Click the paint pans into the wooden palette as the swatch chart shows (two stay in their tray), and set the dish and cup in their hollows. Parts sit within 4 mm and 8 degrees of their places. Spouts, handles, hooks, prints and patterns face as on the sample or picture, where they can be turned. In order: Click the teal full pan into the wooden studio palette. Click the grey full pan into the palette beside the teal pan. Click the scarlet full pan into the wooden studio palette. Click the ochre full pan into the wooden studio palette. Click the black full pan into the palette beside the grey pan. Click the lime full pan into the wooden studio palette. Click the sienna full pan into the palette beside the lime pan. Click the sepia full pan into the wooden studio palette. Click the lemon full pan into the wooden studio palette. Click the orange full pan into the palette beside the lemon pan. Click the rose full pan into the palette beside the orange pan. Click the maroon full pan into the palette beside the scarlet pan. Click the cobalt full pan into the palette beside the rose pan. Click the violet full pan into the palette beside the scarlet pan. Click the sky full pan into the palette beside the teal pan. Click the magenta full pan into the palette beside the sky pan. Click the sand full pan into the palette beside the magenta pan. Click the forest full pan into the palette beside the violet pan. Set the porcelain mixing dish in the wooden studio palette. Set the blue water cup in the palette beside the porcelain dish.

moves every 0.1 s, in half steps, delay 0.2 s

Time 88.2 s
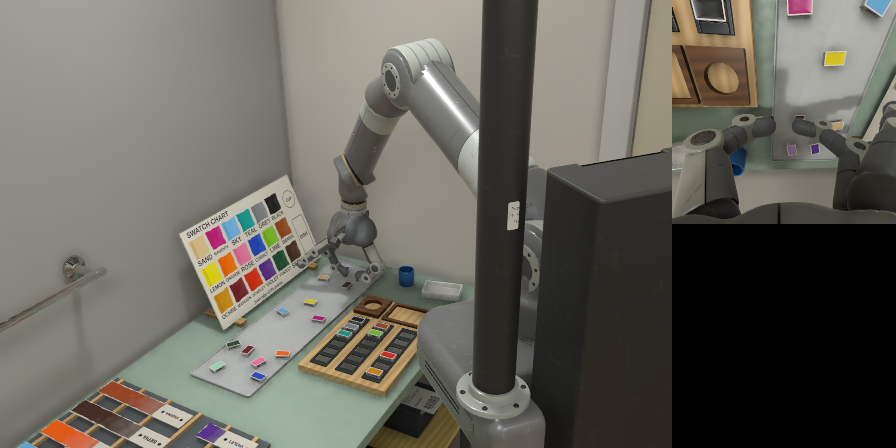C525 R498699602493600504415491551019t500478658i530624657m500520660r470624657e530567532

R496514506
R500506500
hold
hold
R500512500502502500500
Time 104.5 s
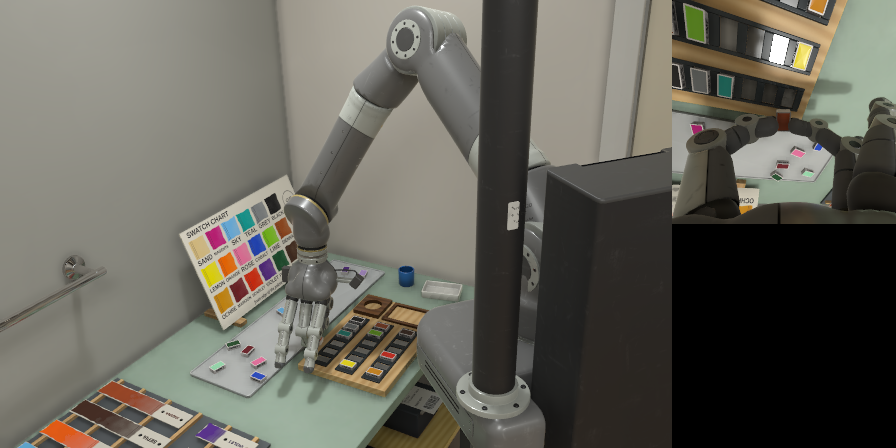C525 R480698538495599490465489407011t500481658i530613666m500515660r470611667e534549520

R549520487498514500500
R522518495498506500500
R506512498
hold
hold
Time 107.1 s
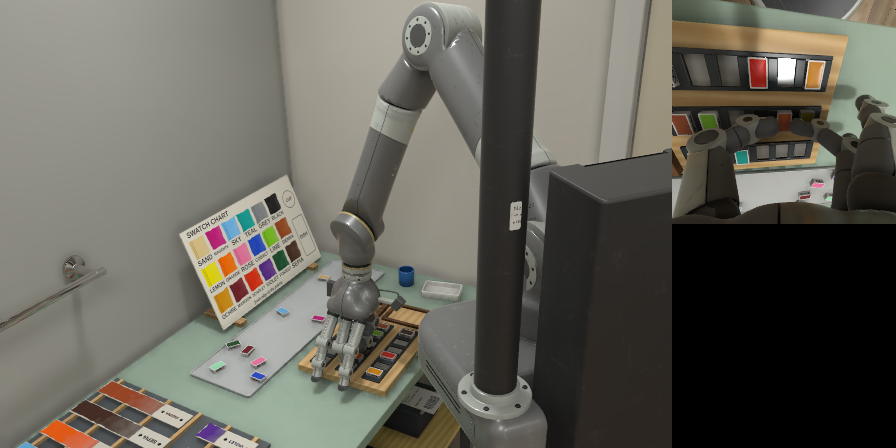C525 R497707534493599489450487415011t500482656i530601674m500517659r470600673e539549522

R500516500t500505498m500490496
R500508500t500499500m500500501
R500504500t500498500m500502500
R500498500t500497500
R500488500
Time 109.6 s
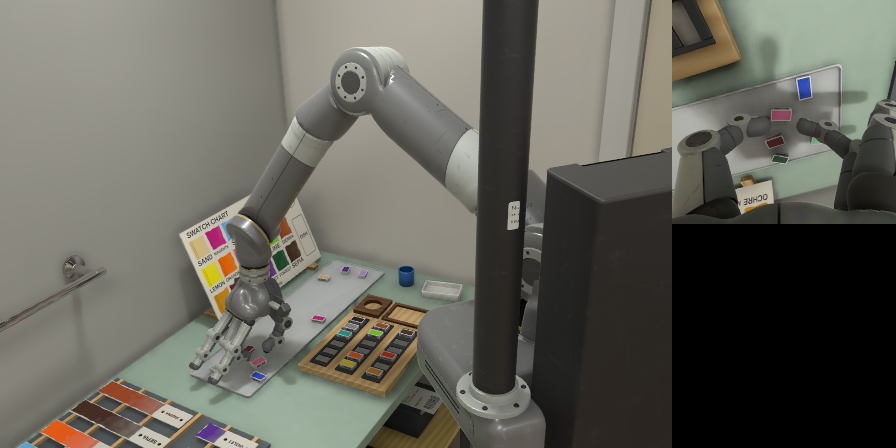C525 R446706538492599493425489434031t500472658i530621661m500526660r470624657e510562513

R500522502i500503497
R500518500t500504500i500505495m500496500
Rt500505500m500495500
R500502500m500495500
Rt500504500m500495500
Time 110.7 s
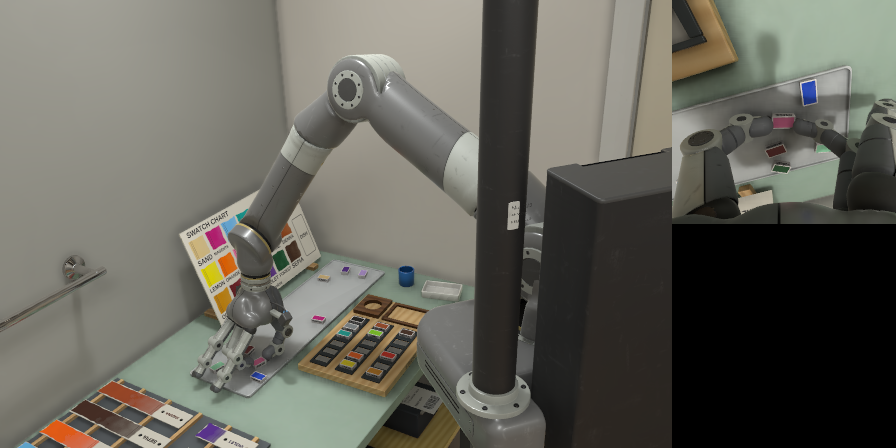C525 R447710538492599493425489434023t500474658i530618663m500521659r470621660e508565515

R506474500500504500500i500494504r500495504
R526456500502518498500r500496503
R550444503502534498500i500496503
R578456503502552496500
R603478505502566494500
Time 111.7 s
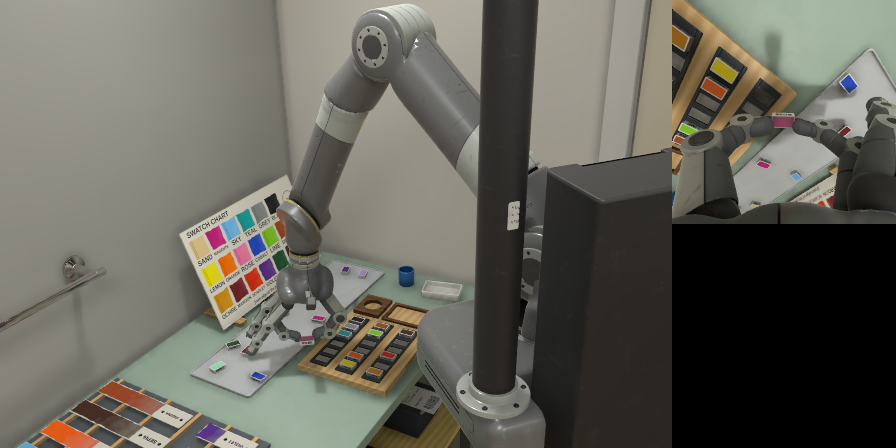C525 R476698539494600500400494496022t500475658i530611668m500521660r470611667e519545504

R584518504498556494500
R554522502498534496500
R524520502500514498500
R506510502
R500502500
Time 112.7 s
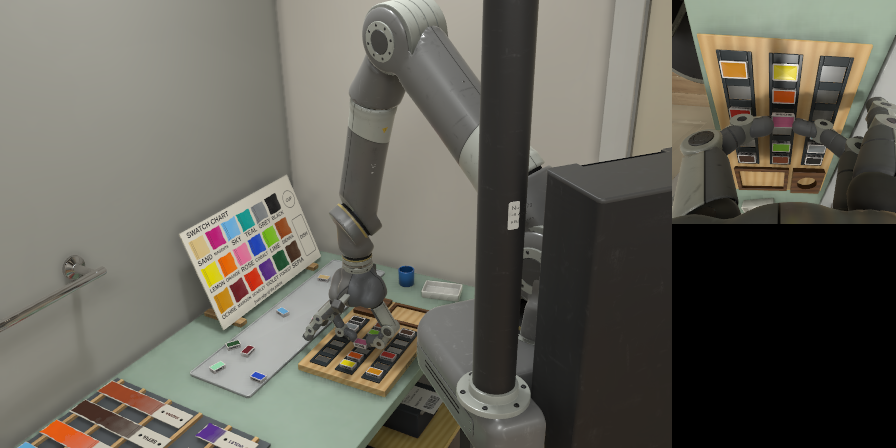C525 R501703540500600500414500551022t500475658i530611668m500521660r470611667e523544505

R500514500t500514493i500495503r500494504
R500512500t500515493i500494503m500478489r500494504
R500514500t500515492i500495503m500478488r500495503
R500520500i500495503m500477488r500496502
R500522500m500476487r500495502
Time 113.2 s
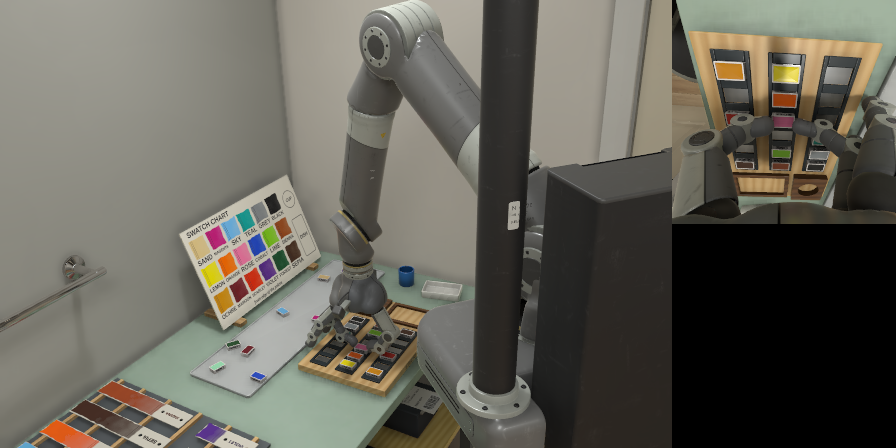C525 R501706540500600500414499551022t500475658i530606671m500521660r470606671e522546507

R500524500t500516492i500495503m500475487r500495503
hold
Rt500518492i500494503m500475486r500494503
hold
R502520500t500514494i500495502m500480490r500496502
R502514500t500505498i500499501m500492497r500499501
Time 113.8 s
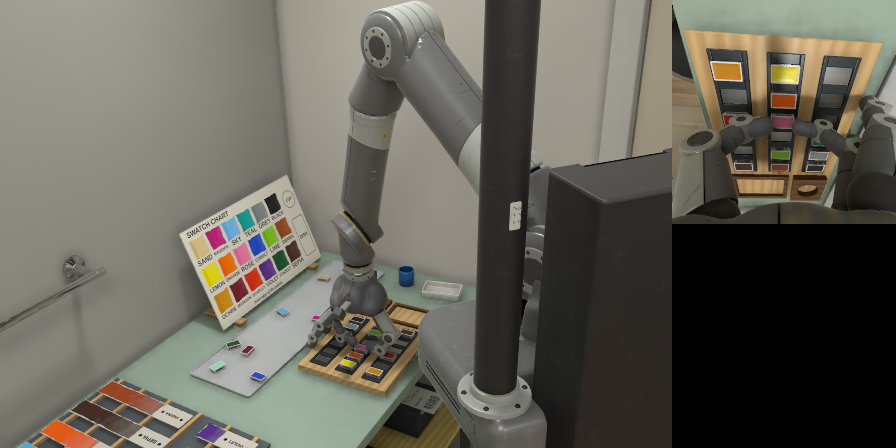C525 R501707540499600501414498551022t500474657i530604672m500520659r470604672e522547508

R502506500t500499500i500501500m500500501r500500501
R502502500t500498500i500500501m500502500
R502498500t500497500i500499500m500503500r500499500
R502488498i500499500r500500499
R498478498500504498500t500499500m500502500
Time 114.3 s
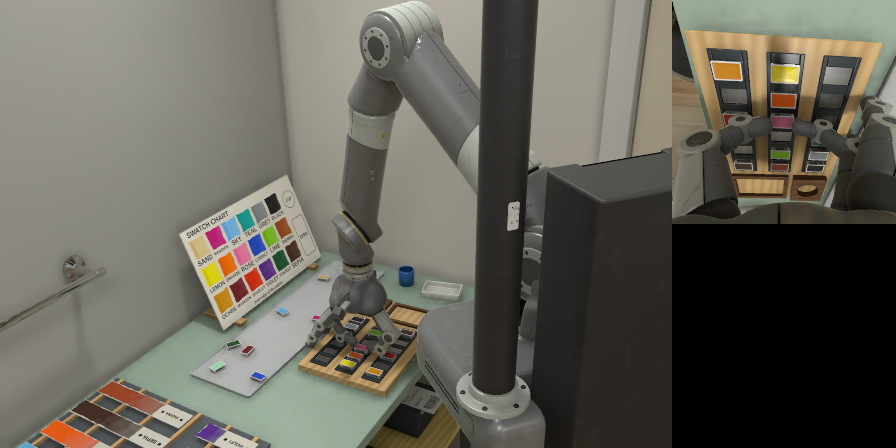C525 R501707541499600501414499550024t500473657i530606671m500521659r470605672e522546508

R478466503500516500500i500504498m500503500r500504498
R452460507500532502500i500512493m500503501r500511494
R419472511502558502500t500500501i500514490r500514490e449506449
R389490515504580502500i500512490r500513490e418528441
R371500516506590504500i500505496r500508493e408546438
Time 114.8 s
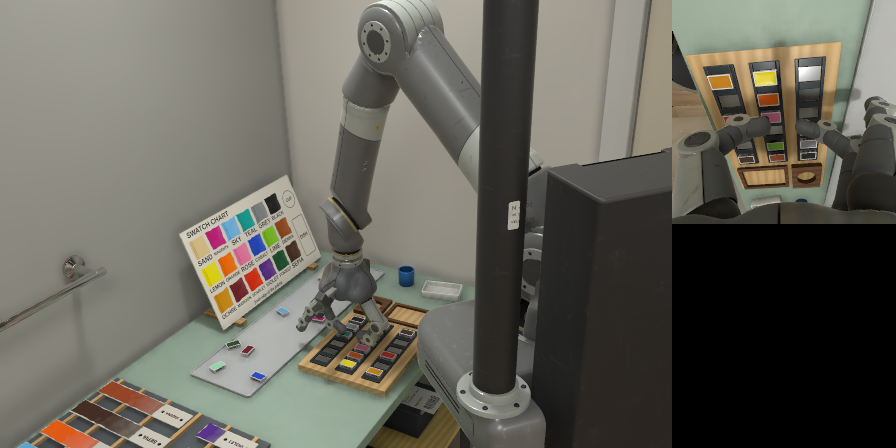C525 R494699542499600501425498566030t500472657i530613667m500525659r470613667e521543502

R367500519506592504500i500510491r500509492
R369500517506594502500i500509492r500508493
R371504516508592501500i500505496r500505496
R381520516508582499500i500505496r500504496
R401532515508570499500i500503497r500501499
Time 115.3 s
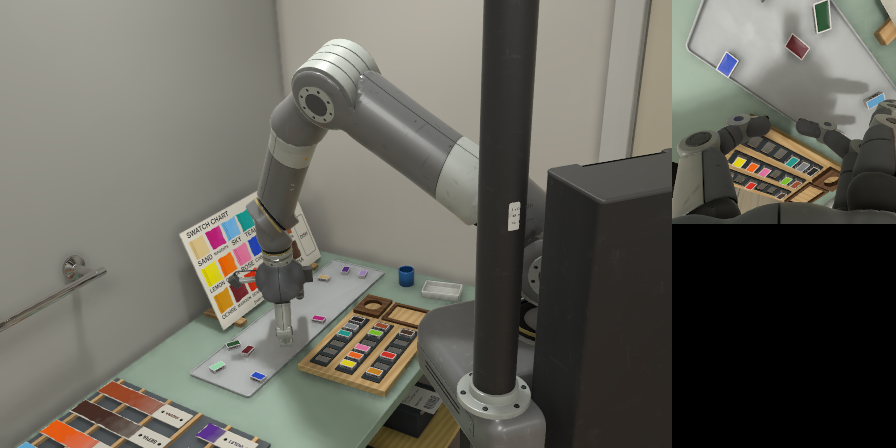C525 R459698546501600506503494600030t500471658i530621660m500525660r470623659e497556485

R439534510506544502500
R474526504502518502500i500502498
R496512502500506502500
hold
hold
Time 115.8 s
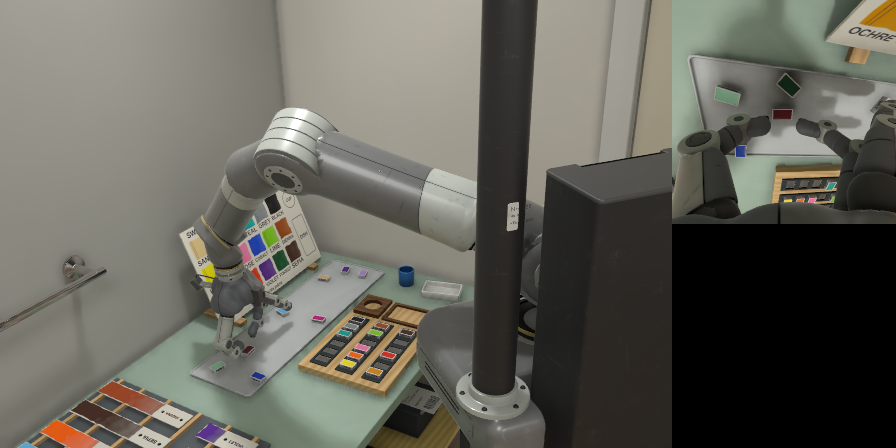C525 R440705549506599509546490588030t500471658i530622659m500525660r470625657e482578477

hold
R500512502
R500524502
R502526502
R502518500t500505500i500502498m500496500
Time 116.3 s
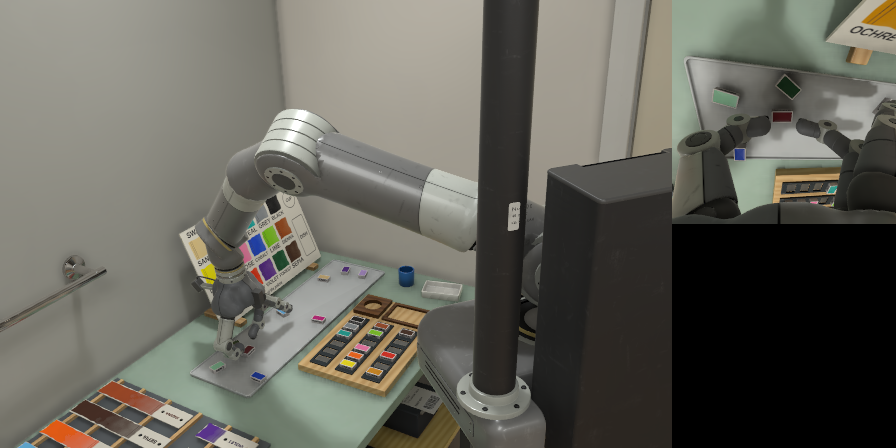C525 R440707549505599509546490588030t500471658i530623659m500525660r470625657e482578478

hold
R500502500t500505500m500495500
Rt500504500i500502498m500495500
Rt500499499i500502498m500498499r500499501
Rt500500499i500499501m500498499r500496504
R500502500500498500500i500498502r500494505
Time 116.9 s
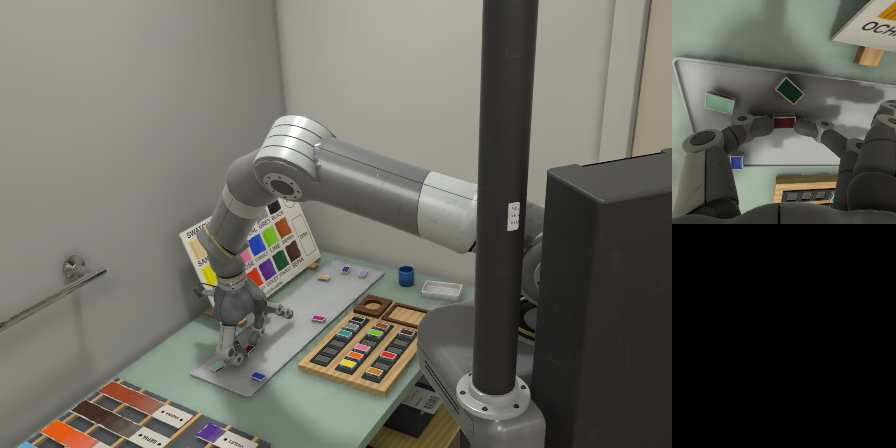C525 R440710549505599509546490588023t500476658i530622659m500522660r470625657e481581479

R500500500t500502499i500497502m500497499
R502494500i500497502r500497503
R502486500i500498502
R506474498500498500500i500495504r500501499
R525456490500484500500
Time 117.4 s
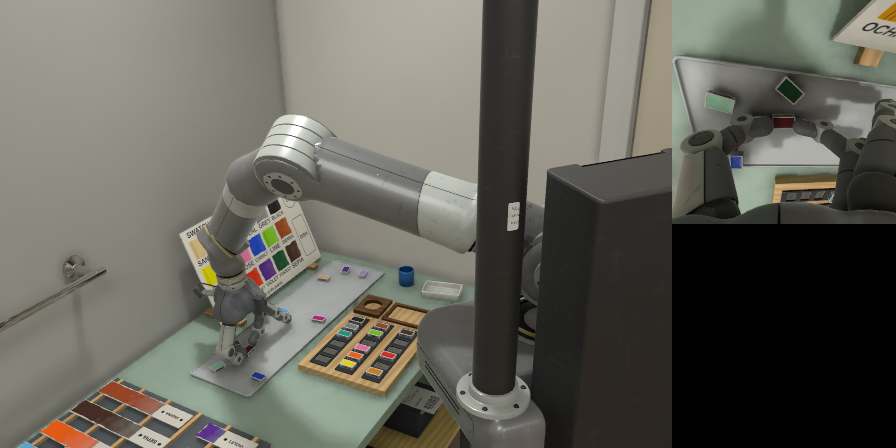C525 R440710549505599509545490589022t500475657i530618663m500521660r470616665e481580479

R553444483500468500500i500497502r500499501
R584456472500450500500r500497502
R608478467500434500500i500499500r500498501
R618494462498428498500i500498501r500499500
R620498462498428498500i500497502r500498501
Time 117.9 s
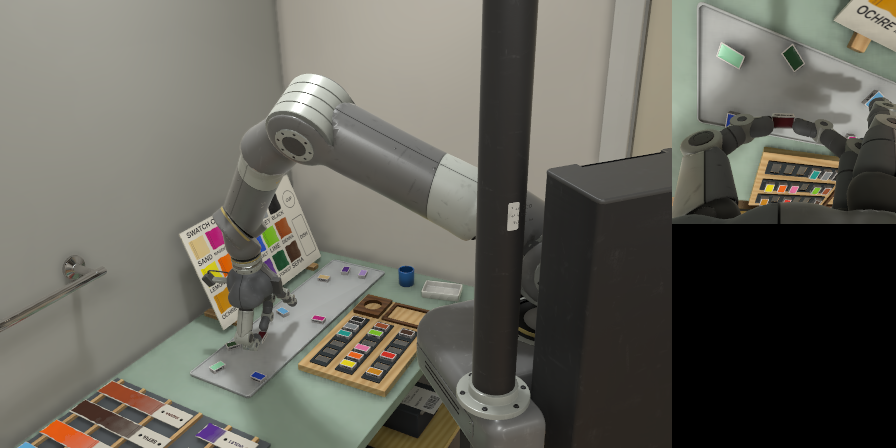C525 R451699545502599511523489597022t500475658i530614666m500521660r470616664e489564477

R620500462498428498500r500496502
R618500462498428498500
R610500465498432498500
R602500467498438498500
R596506470498442498500
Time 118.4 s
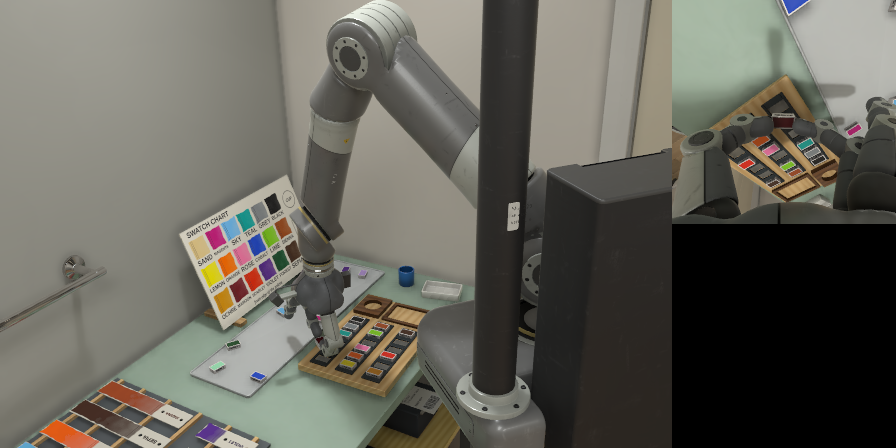C525 R480698536496599510461489592022t500475658i530611668m500521660r470611667e512543489

R592516470498444498500
R569520479498458498500
R535520490498480498500
R512514495498494498500
hold
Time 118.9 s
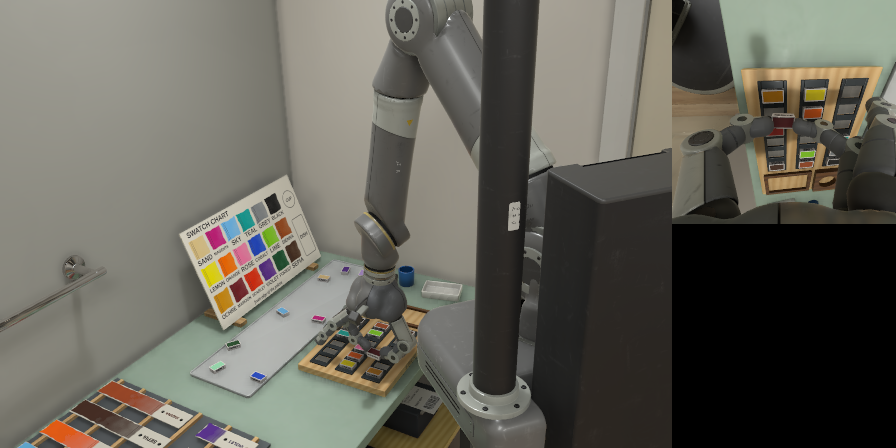C525 R509701527492600505416490553022t500475658i530610668m500521660r470610667e532537503

R500502500
hold
R500500500
hold
hold
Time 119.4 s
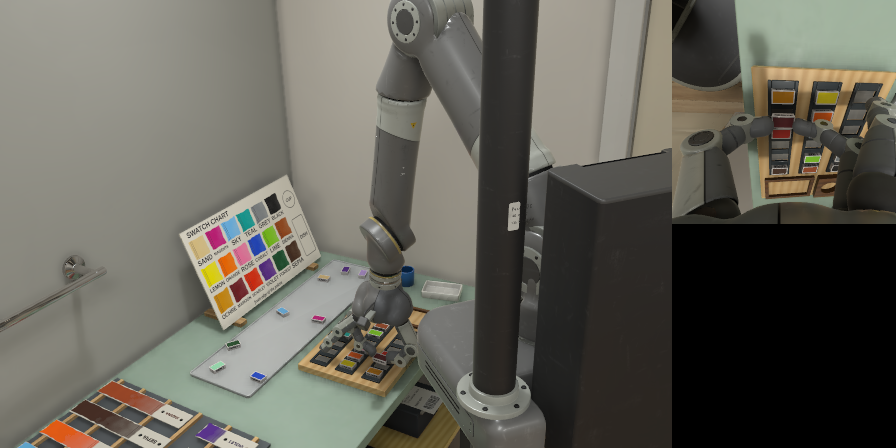C525 R510703526493600504414491551022t500475658i530610668m500521660r470610667e532539505

hold
R502500502
hold
hold
hold
R500508498t500506498i500501499m500491496r500501500
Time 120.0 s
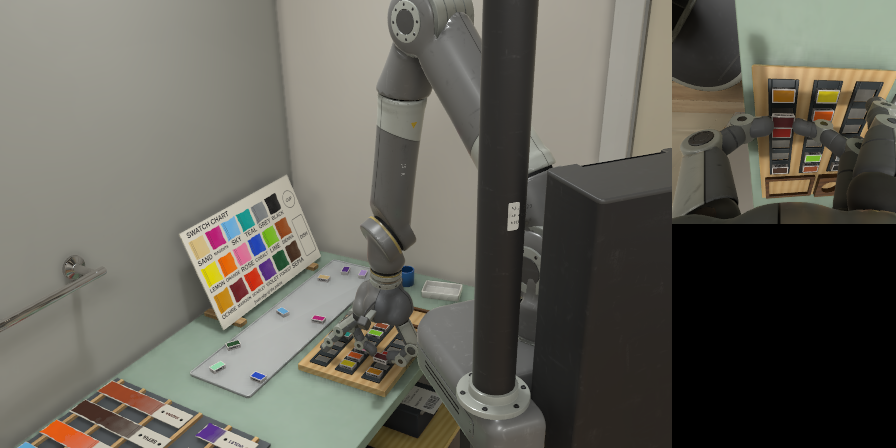C525 R510703526493600504414491551022t500475658i530610668m500521660r470610667e532538505

R500516498500498500500t500511495i500499501m500482491r500499501
R500516498t500517491i500495503m500474484r500495503
R500512500i500492505m500473484r500492505
R500512500t500519490i500492504m500473484r500492505
R502514500i500493504r500492504
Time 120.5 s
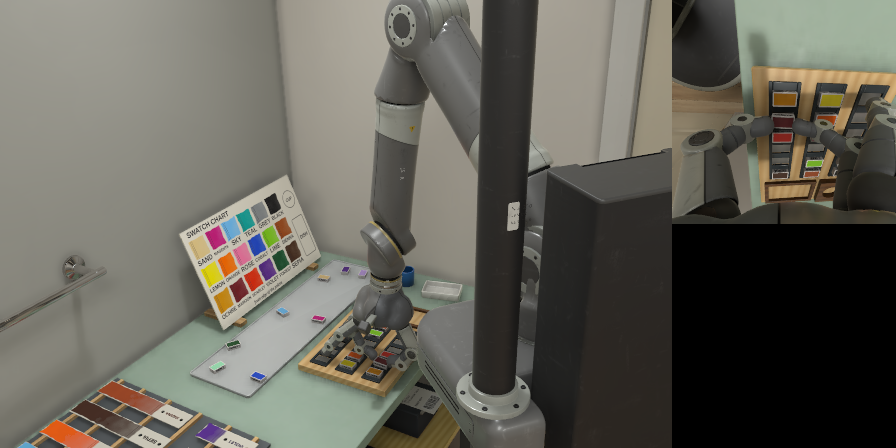C525 R510706526493600504414492550022t500475658i530609669m500520659r470609668e531540507

R500516500i500493503m500472484r500492504
R500520500i500493503r500493503
R500520500500500500500
hold
hold
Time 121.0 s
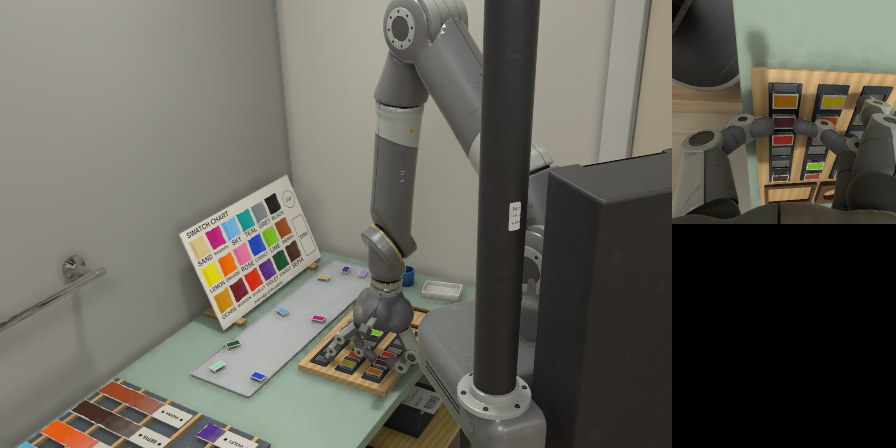C525 R510707526492600505414491550022t500476657i530601673m500522660r470601673e531541508

R500512500t500509497i500498501m500484493r500498501
R500506500t500500501i500501500m500499500r500501500
R500502500t500498500m500501500
R500498500t500497500m500503500
R500490500t500496500m500503500
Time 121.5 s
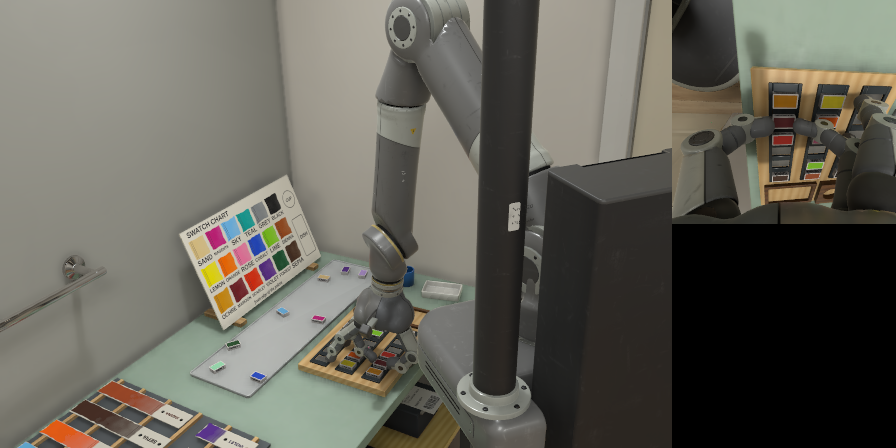C525 R510707526492600505414490550022t500476657i530599674m500521660r470599674e531541508

R496478500t500501500m500499500
R482466501t500499500i500509495m500503500r500509495
R462460500500502498500i500516490r500516490
R432472498498502496500t500498501i500518488r500516490
R406490498498502496500i500515490r500514490
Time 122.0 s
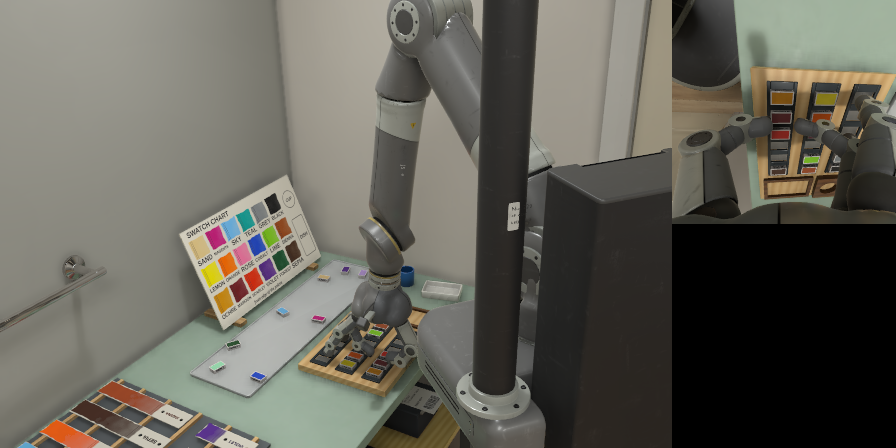C525 R509702526492600505414491550026t500474657i530601673m500523660r470601673e532538504

R394500499498504496500i500510492r500511492e427522461
R392500499498504496500i500506495
R392500499498502496500r500504496
R392500501498502496500i500502498
R392500501r500501499
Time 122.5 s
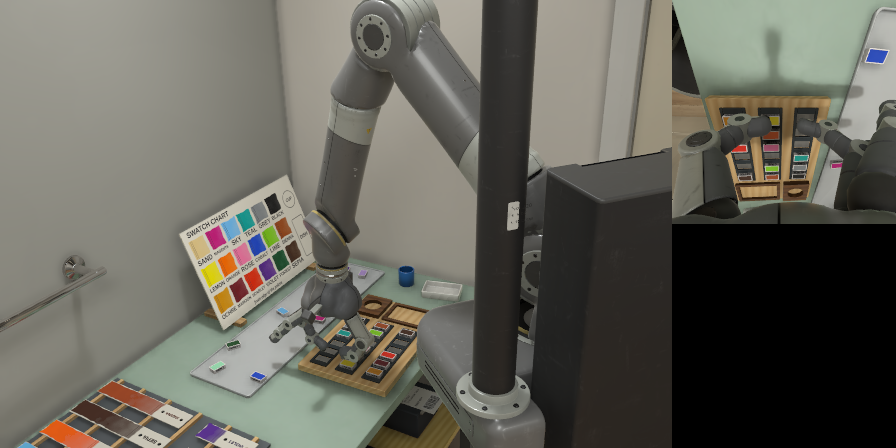C525 R487698526495600503415495553031t500472658i530622659m500526661r470622659e517541492

R394504499500502498500
R404518498498504498500
R418530499
R450532501500502500500
R480524499
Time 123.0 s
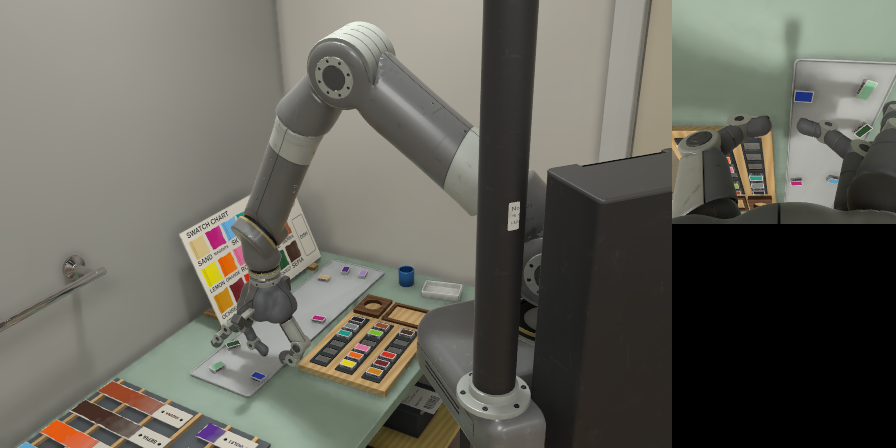C525 R455700525500600500417500555031t500472658i530624657m500527661r470625657e501552487

R494512500
hold
hold
hold
R502514500
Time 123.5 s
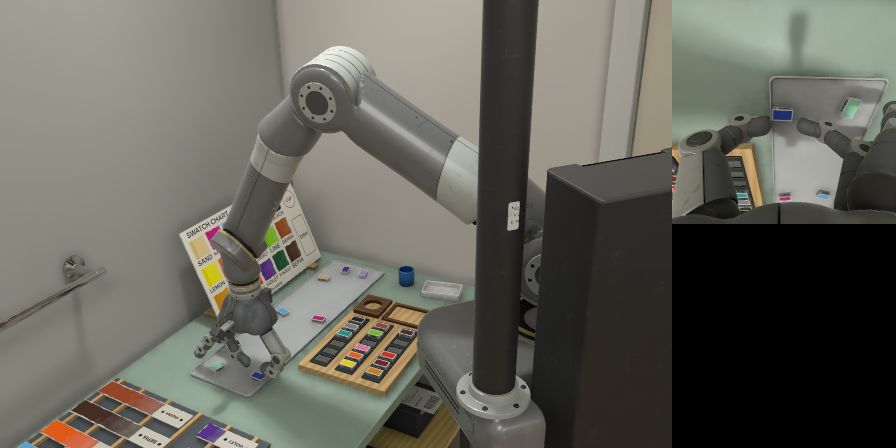C525 R448705526500600500417500556031t500472658i530624657m500527661r470624657e496559487

R502526500
R500524500
R500514500t500504500m500495499
R502508500t500505500m500494499
hold
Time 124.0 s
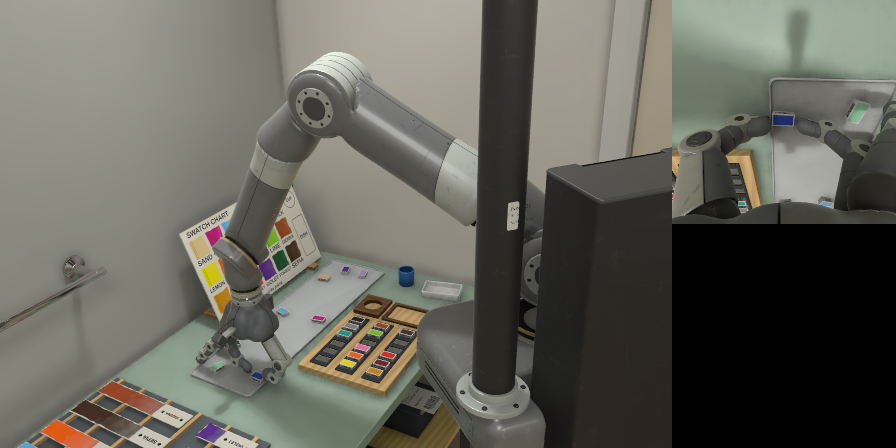C525 R448709526500600500417500556031t500472658i530624657m500527661r470624657e495561489

Rt500503500m500495500
R500500500t500499499i500499501m500498499r500499501
Rt500499499i500496504m500498499r500494505
Rt500501499i500495505m500497499r500493506
R500498500i500493506r500493506
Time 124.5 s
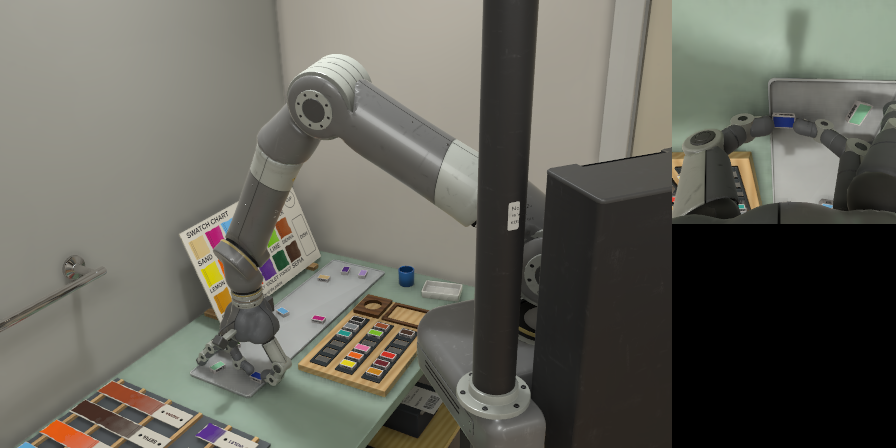C525 R448710526500600500417500556022t500476658i530624657m500522660r470624657e494562489

R500494500i500494505r500493505
R500486500t500502499
R506476502i500496503
R527456510r500497502
R553444521500498500500
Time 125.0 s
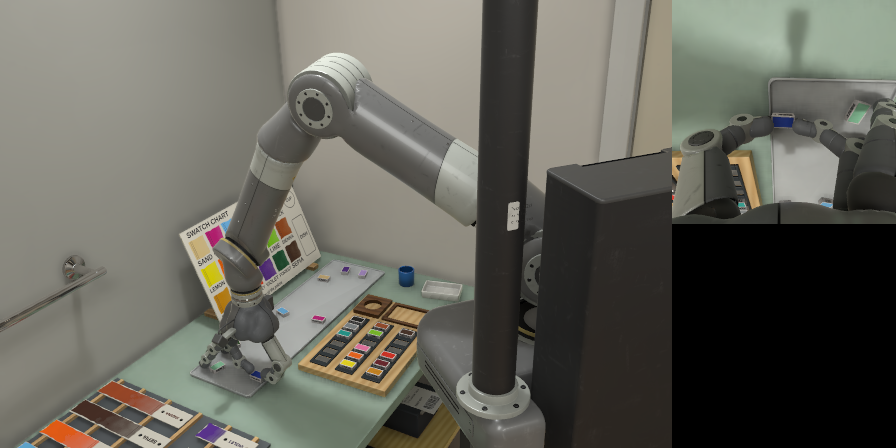C525 R448709526500600500417500556022t500475658i530617664m500521660r470614666e495561489

R584456533500496502500
R607478541500496502500i500498501m500497499
R617494544500498502500e556464534
R619500544502498502500
R619500542502496502500i500498501
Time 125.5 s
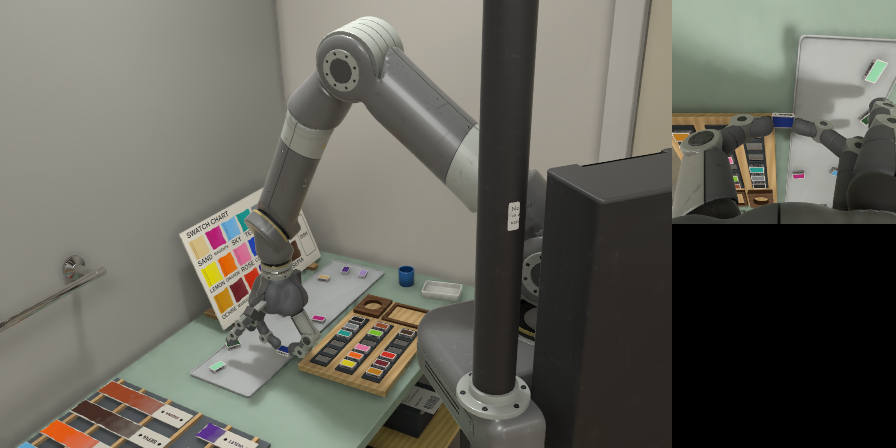C525 R465698532498600501416498554022t500475658i530613666m500521660r470611667e507548492

R617500542
R607510539500498500500
R588518532502496500500
R555520520
R527518508500500500500
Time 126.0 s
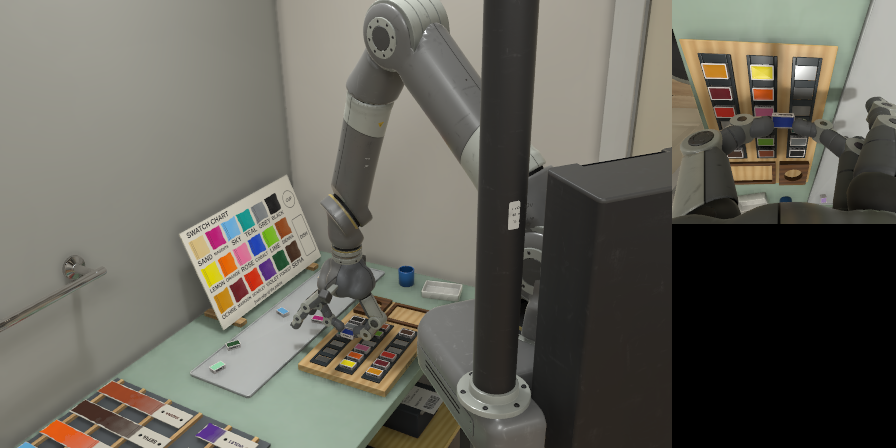C525 R497699544496600502414495552022t500475658i530610668m500521660r470611667e524542504

R508512501
hold
hold
hold
hold
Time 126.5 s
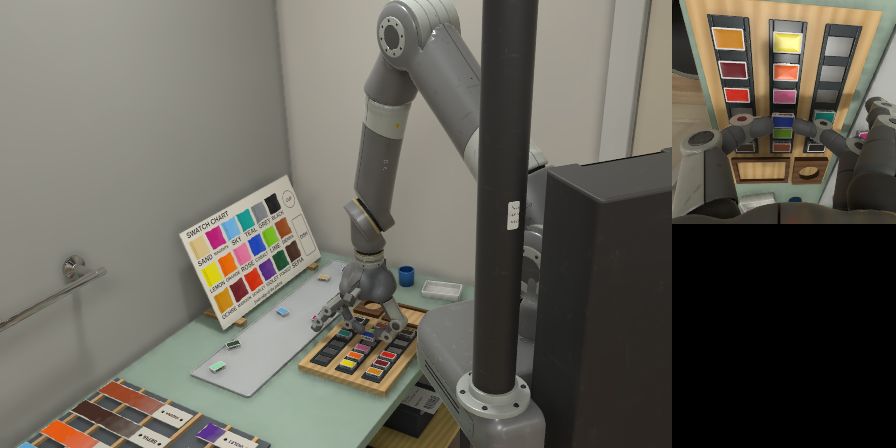C525 R505703547496600503414495551022t500475658i530610668m500521660r470611668e528544510

hold
R498500502
hold
hold
hold
R500508500t500506498i500501499m500491496
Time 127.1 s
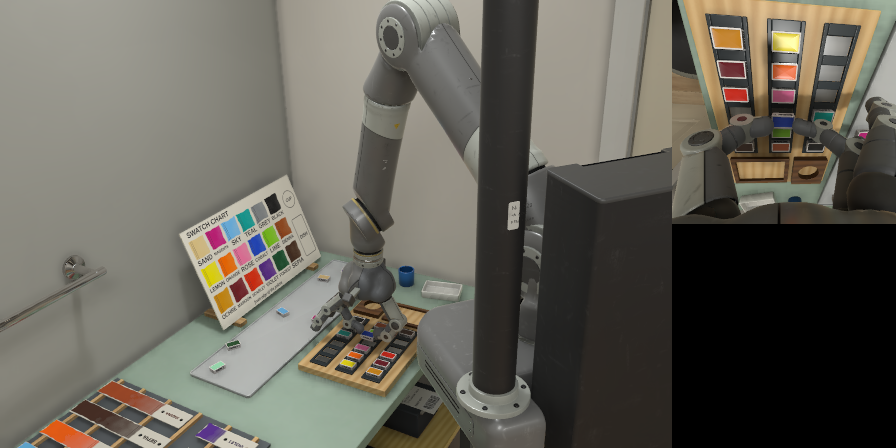C525 R505703547496600503414495551022t500475658i530610668m500521660r470611668e528544510

R500516500t500512495i500499501m500482490r500498501
R500518500t500516492i500495503m500476486r500494503
R500514498500500502500i500493504m500475485r500492505
R500510500t500518491i500492505m500474485r500492504
R500514500t500518490i500492504m500473484r500493504
